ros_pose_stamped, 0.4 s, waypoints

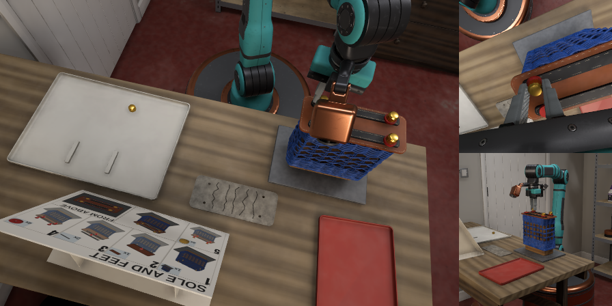R 429 115 272, 0 1 -100, 31 95 1, 21. Base. Camera 823 -95 826, -41 2 -91, -6 100 5
pose: {position: {x: 0.4293, y: 0.1151, z: 0.2723}, orientation: {x: 0.156, y: 0.988, z: 0.003, w: 0.002}}
gripper: {position: 0.0210}
base: {forward: 0.0000, left: 0.0000, turn_left: 0.000}

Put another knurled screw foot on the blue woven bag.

pose: {position: {x: 0.4285, y: 0.1147, z: 0.2716}, orientation: {x: 0.623, y: 0.782, z: 0.000, w: -0.002}}
gripper: {position: 0.0000}
base: {forward: 0.0001, left: 0.0003, turn_left: 0.000}
